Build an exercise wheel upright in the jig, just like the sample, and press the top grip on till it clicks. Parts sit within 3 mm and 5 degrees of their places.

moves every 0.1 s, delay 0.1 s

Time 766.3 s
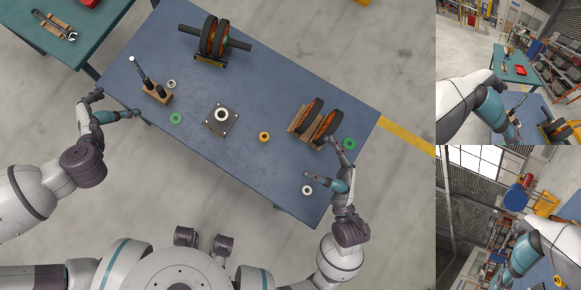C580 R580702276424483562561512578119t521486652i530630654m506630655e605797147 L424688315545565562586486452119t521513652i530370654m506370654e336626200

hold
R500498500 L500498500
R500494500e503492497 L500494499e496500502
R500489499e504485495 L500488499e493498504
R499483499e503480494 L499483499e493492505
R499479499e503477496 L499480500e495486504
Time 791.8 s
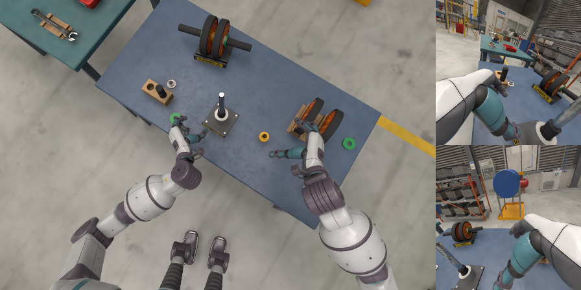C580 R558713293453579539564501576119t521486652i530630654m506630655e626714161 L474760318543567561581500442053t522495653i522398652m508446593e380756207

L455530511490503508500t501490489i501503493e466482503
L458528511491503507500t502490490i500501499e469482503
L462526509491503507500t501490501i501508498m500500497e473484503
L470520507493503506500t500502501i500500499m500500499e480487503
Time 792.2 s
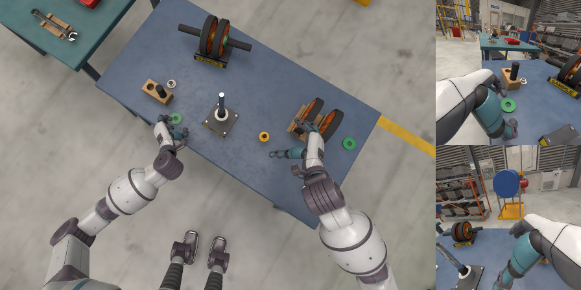C580 R558713293453579539564501576119t521486652i530630654m506630655e626714161 L456772322539578549578500438036t523481645i523404641m508446593e366749208

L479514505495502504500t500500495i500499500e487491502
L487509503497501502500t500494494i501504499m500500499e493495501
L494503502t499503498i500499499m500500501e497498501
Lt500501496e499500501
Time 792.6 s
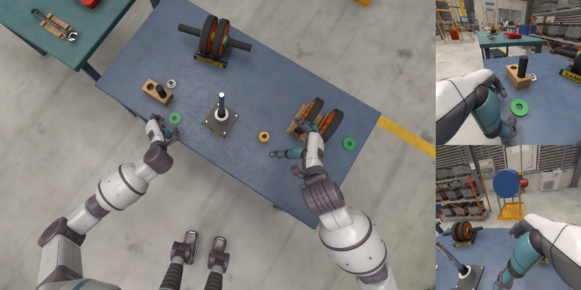C580 R558712293453579539564500576119t521486652i530630654m506630655e626714161 L446779324535584542576500435032t523478642i524406641m508446592e360744209

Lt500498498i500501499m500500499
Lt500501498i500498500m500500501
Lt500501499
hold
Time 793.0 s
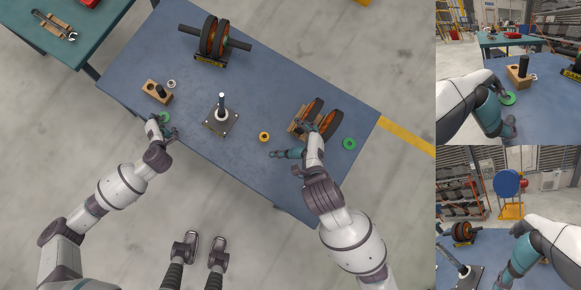C580 R558712293453579539564500576119t521486652i530630654m506630655e626714162 L446779324535584542576500435030t523477640i524407640m508446592e360744209

L499500500
L494500501
L486500503
L477500506
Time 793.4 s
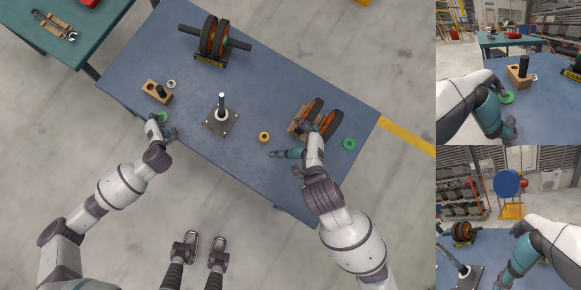C580 R558712293453579539564500576119t521486652i530630654m506630655e626714162 L445779325535584542576500435034t523479639i524405640m508446593e359744209

L472501510e481486499
L481503516
L498507520
L509512518
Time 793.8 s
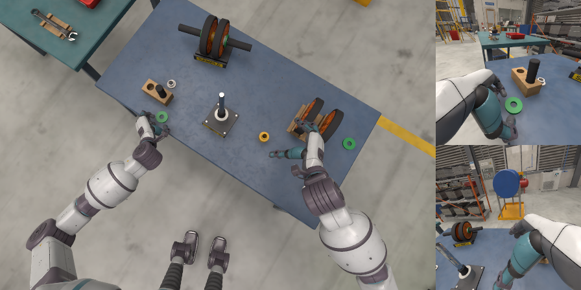C580 R558712293453579539564500577119t521486652i530630654m506630655e626714161 L436780329535584542576500436034t523479639i524404640m508446593e354740209

L510514514
L507513508
L503511504
L501510500
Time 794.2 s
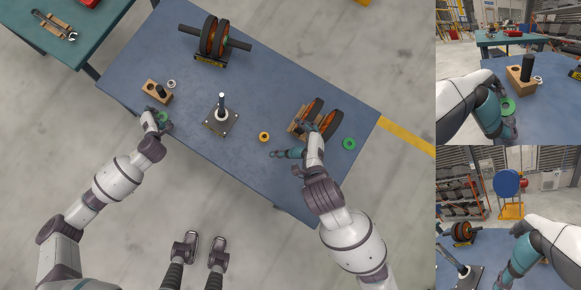C580 R558713293453579539564501576119t521486652i530630654m506630655e626714161 L439785335535584542576500435034t523479639i524405640m508446593e359743212

L501511499t501499497i500501498
L501511499t501495494i500504496e500500501
L501511499t501495495i500505497
Li500506499
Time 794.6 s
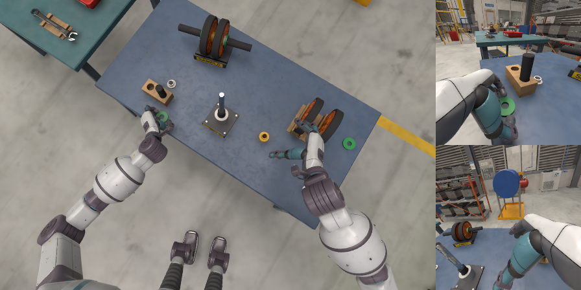C580 R558712293453579539564500576119t521486652i530630654m506630655e626714161 L439786335534584543576502436031t524477636i525406636m508446593e360743212

Lt500498499
Li499503502
Lt500498500i499503502
Lt500500501i499503502
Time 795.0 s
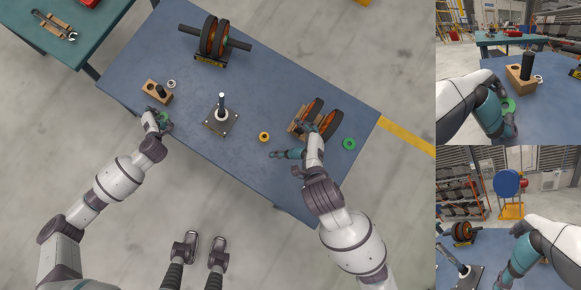C580 R558712293453579539564500576119t521486652i530630654m506630655e626714161 L439787335534584543576501435024t524474633i526413633m508446593e360743212

Li500503502
Li500503502
Lt500500499i500503502
L500501501500500500500i500503502
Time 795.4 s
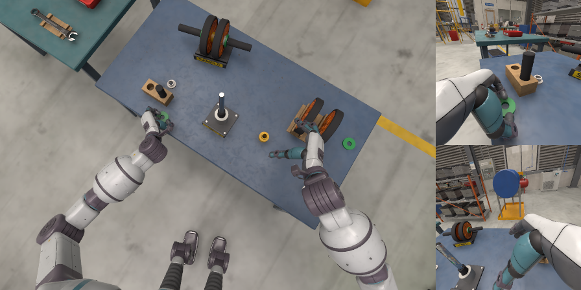C580 R558712293453579539564500576119t521486652i530630654m506630655e626714161 L439787335535584542576501436022t524474634i526417634m508446593e360743212

Li500503501
Li500504501
Li500504501
L500501499i500504501
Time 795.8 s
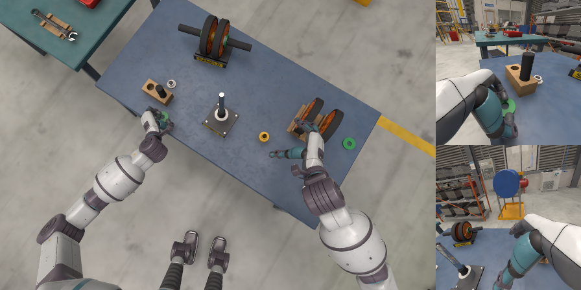C580 R558712293453579539564500576119t521486652i530630654m506630655e626714161 L439786336534584543576502436020t524474633i526422635m508446593e360743212

Li500504501
L500501500500500500500i500505500
Li501505500
Li501505500
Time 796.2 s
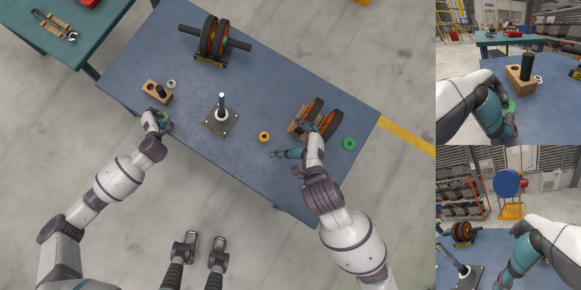C580 R558712293453579539564500576119t521486652i530630654m506630655e626714161 L439786336534584543576502436018t524474633i527427635m508446593e360743212

Li501505500
Lt500492498i498485500
L501504498499500500500t500495500i497479499
L501506498498500499500t500501500i497479499
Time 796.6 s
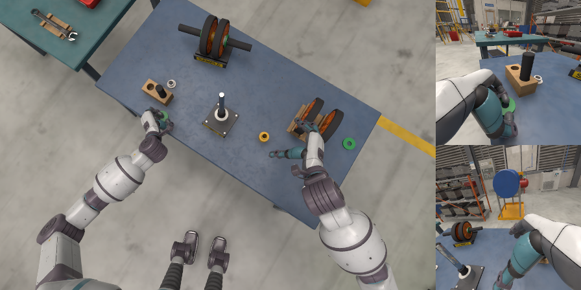C580 R558712293453579539564500576119t521486652i530630654m506630655e626714161 L439786336534584543576501436015t524470632i527423635m508446593e360743212

L501505498t500509504i498486503
Lt499510506i497489506
Lt499506504i497490506
Lt499503502i497489506
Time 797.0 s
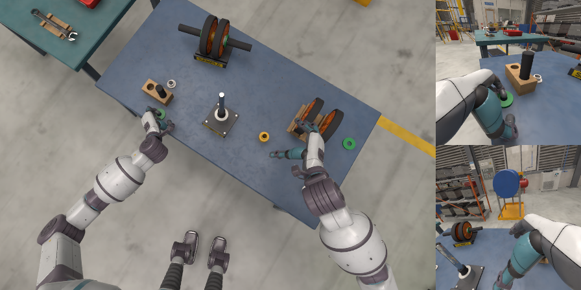C580 R558712292453579540564500576119t521486652i530630654m506630655e626714161 L440786335535584542576501435031t524478637i525408637m508446593e360743212

Li497490505
Lt499500501i497490505
hold
hold
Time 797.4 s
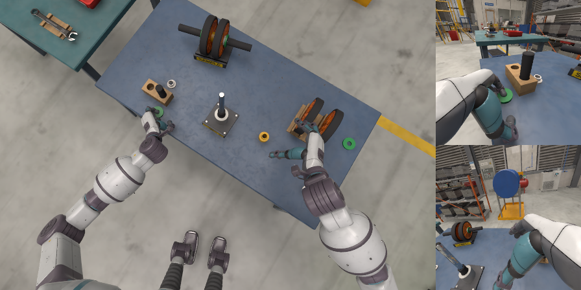C580 R558712293453579539564500576119t521486652i530630654m506630655e626714161 L440786335535584542576501435035t523479638i523403641m508446593e360743212

hold
Li499495502
hold
L498505500t500501500i499496501
L495501496
L490494490
L486486485i499498500
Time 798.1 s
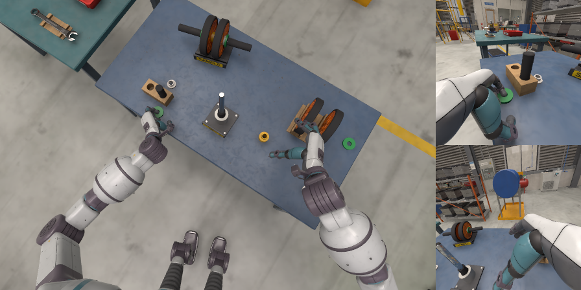C580 R558713293453579539564501576119t521486652i530630654m506630655e626714161 L439786334535584542576501435035t523479638i523402641m508446593e359743211

L486481484i500502499e479488491
L488484486i500505498e482489493
L492490490i501505498e488492495
L497496496e495497498
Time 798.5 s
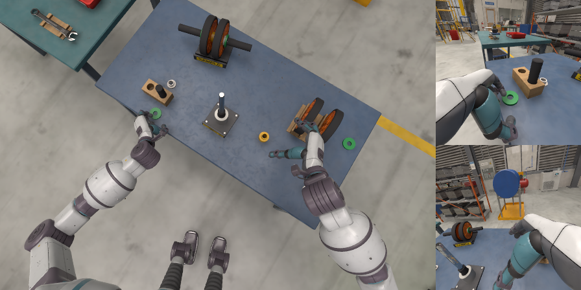C580 R558712293453579539564500577119t521486652i530630654m506630655e626714161 L434780328535584542576500436036t523479638i523401641m508446593e352739208

L499499499i500501500e499499500
hold
hold
L494500503
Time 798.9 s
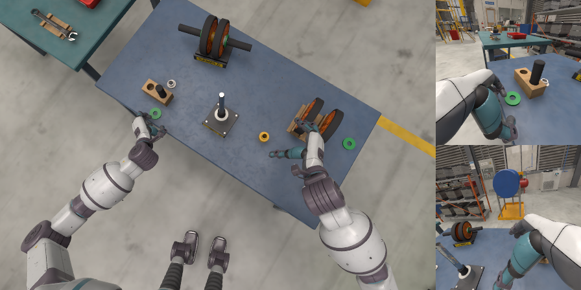C580 R558712293453579539564500576119t521486652i530630654m506630655e626714162 L433779327535584541576500436034t523479638i523404640m508446593e351738207

L487501507
L481502514
L481505518e494492506
L492506521e503498511
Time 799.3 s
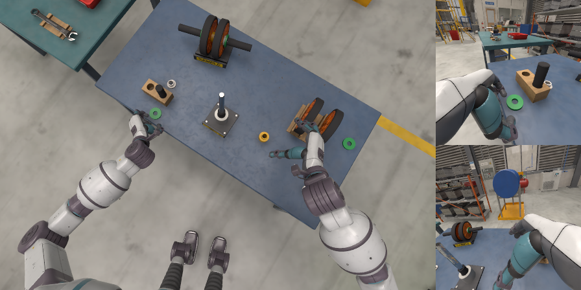C580 R558712293453579539564500576119t521486652i530630654m506630655e626714162 L428779329535584541576500436034t523479638i523404640m508446593e349737207

L504508521e512505513
L511512516e516509511
L510513511e514508507
L506513506e510506503
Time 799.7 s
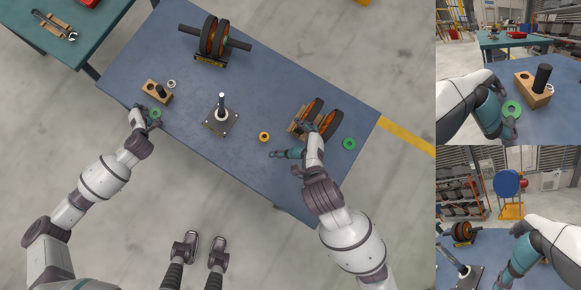C580 R558712293453579539564500576119t521486652i530630654m506630655e626714162 L428782338535584541576499435034t523479638i523404640m508446593e352738212

L503511503501500500500
L501509501
L500507500t501498497i501502497
Lt500495495i501505495
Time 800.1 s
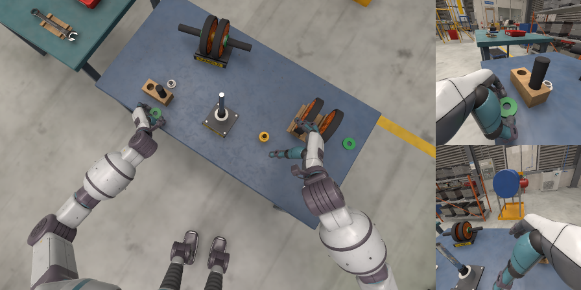C580 R558712293453579539564500576119t521486652i530630654m506630655e626714162 L430786340535584542576500435034t524479638i523404640m508446593e355739212

L500507500t500495496
Lt499500501i500501500
Lt499499502i500503501m500500498
Lm500500497
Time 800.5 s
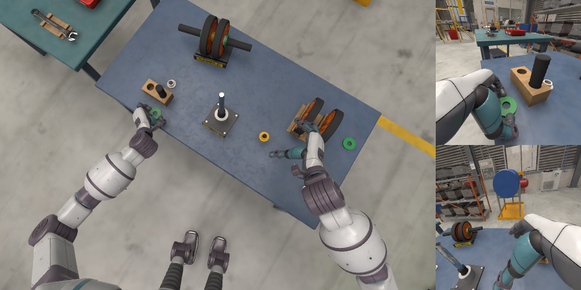C580 R558712293453579539564500576119t521486652i530630654m506630655e626714161 L430788340535584542576500435030t525476634i524407636m508446593e355740212

Lt499497500i501504499m500500496
hold
hold
L500500500
L500495500
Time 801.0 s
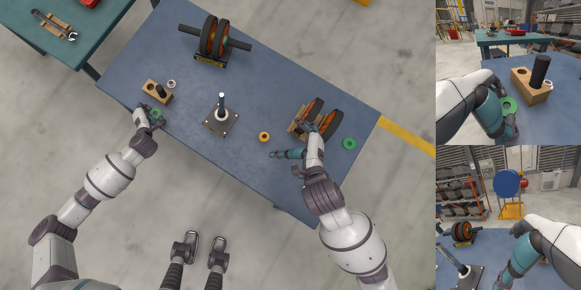C580 R558712293453579539564500576119t521486652i530630654m506630655e626714161 L430787340535584542576500435030t525476635i525407636m508446589e355740212

L500487500
L500480500e495494505
L503470499t500497499i500503499m500500498e493491508
L508462499500502500500t500496499
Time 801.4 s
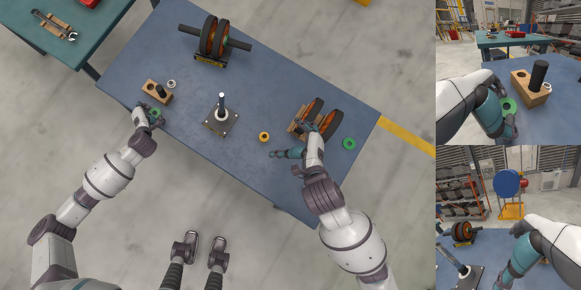C580 R558712293453579539564500576119t521486652i530630654m506630655e626714162 L430783340535584542576500435029t524476635i525408636m508446589e354739213

L516459499500505500500t500495499i500504499m500500498
L522461497499508500500i500505499m500500498
L528463496499509500500t501494498e500492516
L530463496500509500500i501506498m500500498e502492519
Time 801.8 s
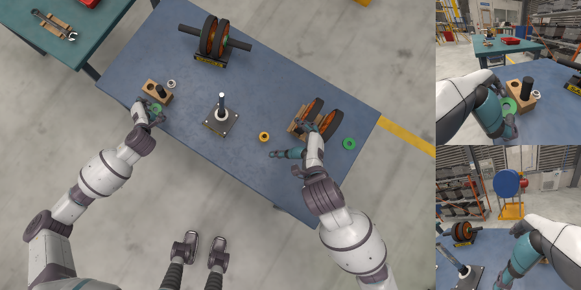C580 R558712293453579539564500576119t521486652i530630654m506630655e626714161 L436767338537584540572500431029t524476635i524408636m508446587e353736217

L532465496500510500500t501493498e504493519
L532465495500510500500t500492498i501507498m500500498e506494519
L531464496500510499500
L531465496499510499500t500491498i501508498
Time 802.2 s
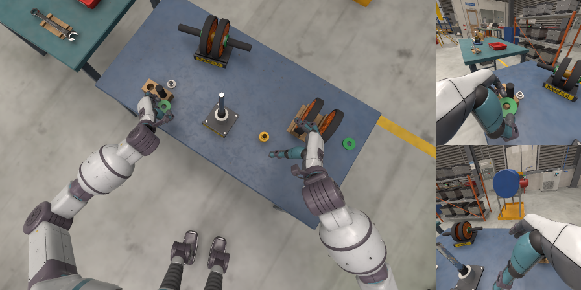C580 R558712293453579539564500576119t521486652i530630654m506630655e626714162 L448753336542584535563501422029t525476635i524408636m508446585e354733225

L531465496499510500500
L532464496500510500500t501490498i501510497m500499498e512492523
L532465496500510499500e512491524
L532465496499510499500t501489497i502511497
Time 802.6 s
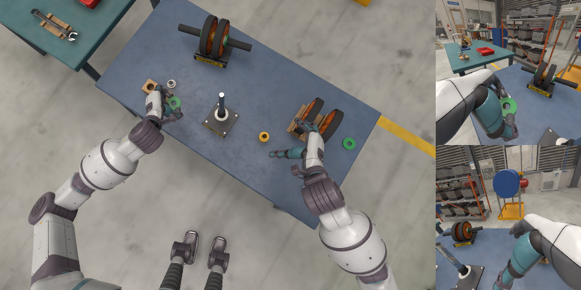C580 R558712293453579539564500576119t521486652i530630654m506630655e626714162 L461738334546584528551501414029t524476635i524408636m508445583e359731233

L531465495499510500500
L531464496500510500500t501487496i502512496m500500499
L532465496500511499500
L532465496499510499500t501486496i501513496m500500498e519489526
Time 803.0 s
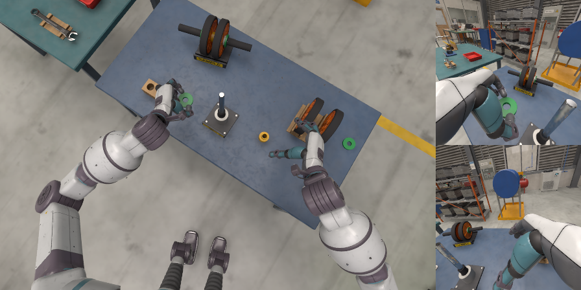C580 R558712293453579539564500576119t521486652i530630654m506630655e626714162 L474723332550584522539501408029t525476635i525408636m508445582e366728244

L531465496500510499500e519487527
L528468496500509500500e519488524
L522476497499507500500e516492518
L515482498500505500500
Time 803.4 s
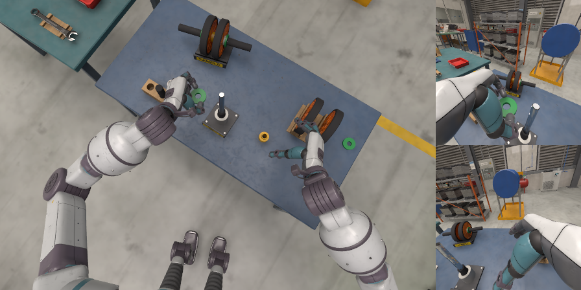C580 R558713293453579539564501576119t521486652i530630654m506630655e626714162 L487710330552584514526501403029t525476635i524408636m508445580e374724254

L507492499
L502498499500501499500m500499499
L500500500
hold
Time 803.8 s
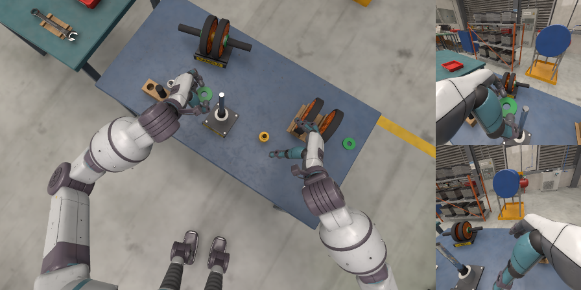C580 R558712293453579539564500576119t521486652i530630654m506630655e626714162 L491705329553584512521501402029t525476635i524408636m508444580e377722257

L501500501
L507501501
L515502502
L525503503
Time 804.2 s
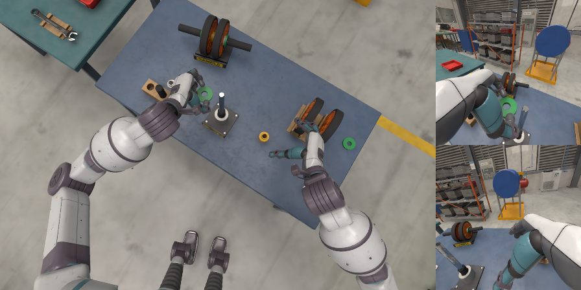C580 R558712293453579539564500576119t521486652i530630654m506630655e626714162 L492705329554584512521500402030t525476635i524408636m508444579e378722257

L531503504501500501500
L529505503
L522509502e517502505
L511511501
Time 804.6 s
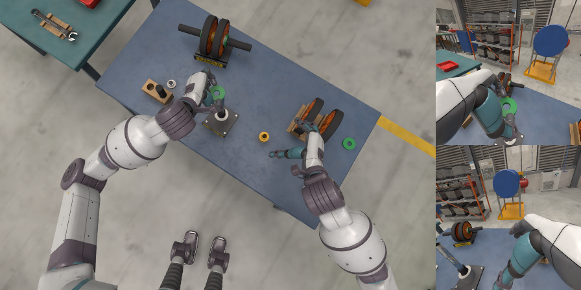C580 R558712293453579539564500576119t521486652i530630654m506630655e626714162 L503707331553584512521501402030t525476635i524408636m508444579e388723261

L503510501
L500509500
L500508500
L500505500
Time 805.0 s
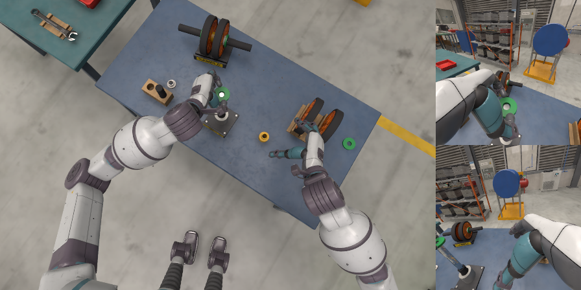C580 R558712293453579539564500576119t521486652i530630654m506630655e626714162 L506711331553584512521501402030t525476635i524408636m508444579e389725261

hold
hold
L500508500
L500518500
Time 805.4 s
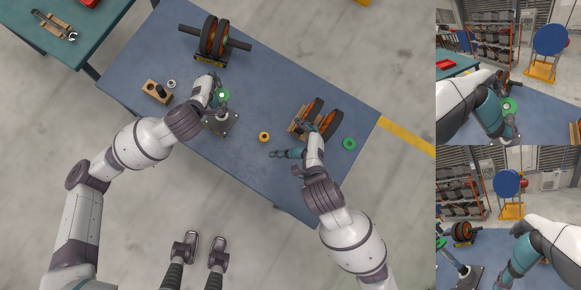C580 R558712293453579539564500576119t521486652i530630654m506630655e626714162 L506712331553584512521501402030t525476635i524408636m508444579e389725260

L500533499
L500542499e491514482
L500551499e490515480
L500552500e491516479
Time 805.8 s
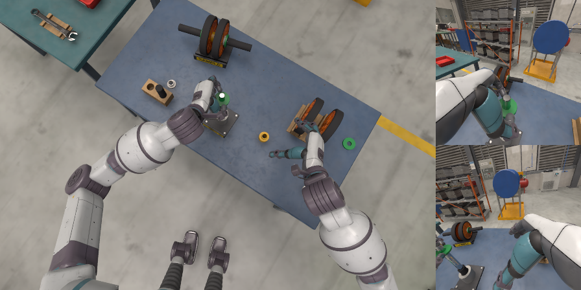C580 R558713293453579539564501576119t521486652i530630654m506630655e626714161 L506724331553584512521501402030t525476635i524408636m508444579e387730255

L500553499e494517478
L500550499e495515480
L500540499
L500531499
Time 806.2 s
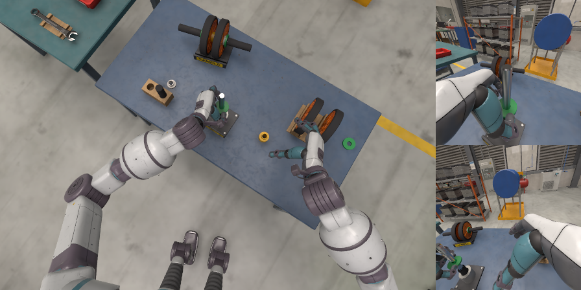C580 R558712293453579539564500576119t521486652i530630654m506630655e626714161 L506744331553584512521501402029t525476635i524408636m508444579e385736247

L500521500
L500516499
L501508499
hold
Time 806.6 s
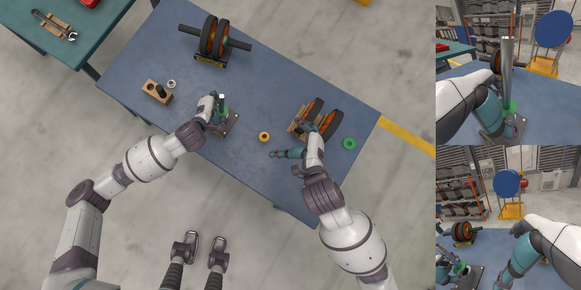C580 R558712293453579539564500576119t521486652i530630654m506630655e626714161 L506755331553584512521501402029t525475635i524408636m508444579e384739243

hold
hold
Lt501493498i501507498
Lt500501500i500501500
Lt500501501i500500501
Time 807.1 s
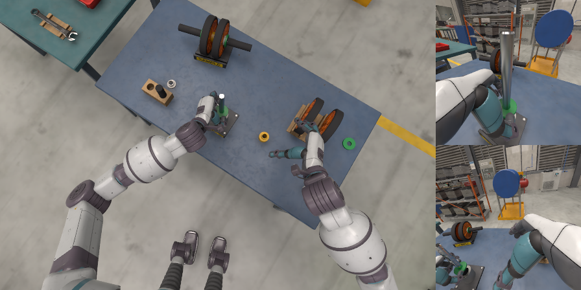C580 R558712293453579539564500576119t521486652i530630654m506630655e626714161 L506755331553584513522501402029t525475635i524408636m508444579e384739242

L500500500t498501501i499499502
Lt499502504i499499503
Lt498502504i499499504
Lt497505509i498497508m500500501
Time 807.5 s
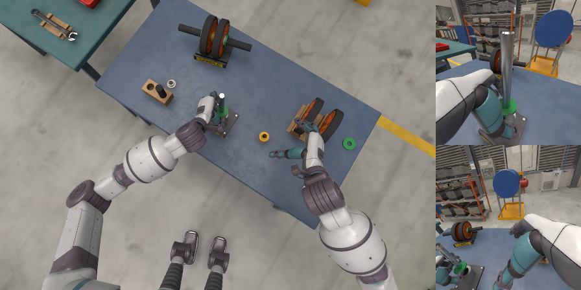C580 R558712293453579539564500576119t521486652i530630654m506630655e626714161 L506755331553584513522501402031t524476637i524406639m508444579e384739242

Lt496505508i498494510m500501506
Lt499505506i498493509m500500507
Lt498502502i499496504m500500507
Lt499501500i500500499m500500507
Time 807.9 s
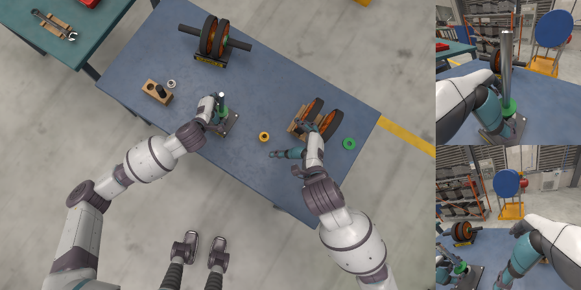C580 R558713293453579539564500576119t521486652i530630654m506630655e626714161 L506756331553584513522501402041t521483646i521398650m508444585e384739242

Lt501501500m500501506
Lm500501505
hold
hold
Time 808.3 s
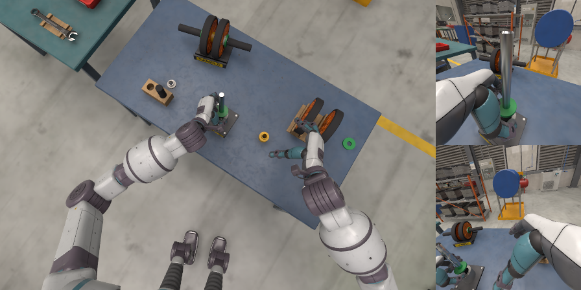C580 R558712293453579539564500576119t521486652i530630654m506630655e626714161 L506755331553584513522501402041t522484647i521400649m508445592e384739242

hold
L496499499
L489497497
L480493495t501497494i501503494e479493496
L471488493t501495492i502505492e471490495
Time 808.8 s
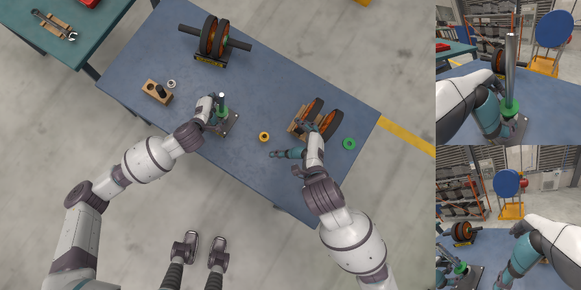C580 R558713293453579539564501576119t521486652i530630654m506630655e626714161 L503755330553584513522501402041t522484647i522400648m508445593e383739242

L464480494t501496492i502504492e466486495
L460474495499499501500t501496492i502504492e465483497
L459477505498497505500t500497496i500502498e473480504
L460494518495494509500t500496500i500504500m500500499e487482511
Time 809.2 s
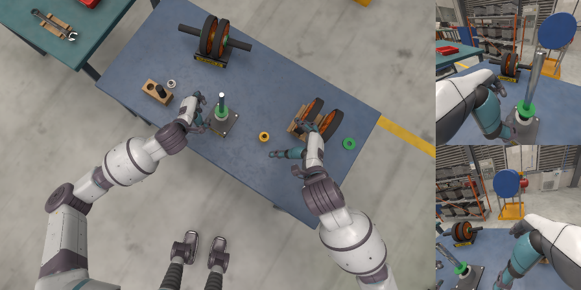C580 R558712293453579539564500577119t521486652i530630654m506630655e626714161 L488746328552584513523501403032t523478636i524406637m508445593e370734240

L464511531493491513500t501500500i500501498m500500501e501486517
L468521537492490514500t500500501i500501499m500501500e510490520
L470523538493490515500t501495499i501505498m500500498e515491522
L470524537493490515500t500500498i500500499m500501500e518492522
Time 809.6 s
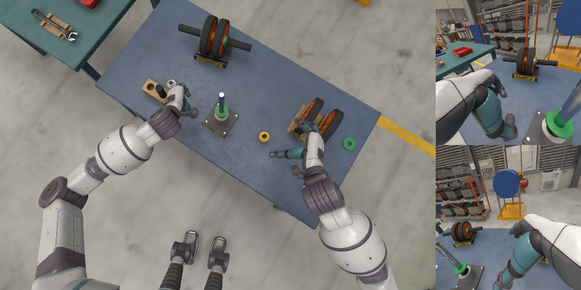C580 R558713293453579539564500576119t521486652i530630654m506630655e626714161 L473751340536593510534497406029t524476636i524408637m508446593e368728245

L470523537493490515500t500499499i500501499m500500501e520491522
L470524537493489515500t500502498i500497499e523491522
L471524538494489515500e525491523
L471525538494490515500e527490523
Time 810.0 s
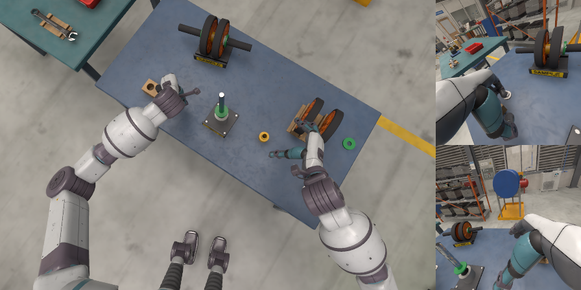C580 R558712293453579539564500576119t521486652i530630654m506630655e626714162 L460761355516599504548496413027t524475634i525409635m508446593e375725254

L472524536494490515500e528490523
L474520533495491513500
L480517526496493511500
L486511518497495508500
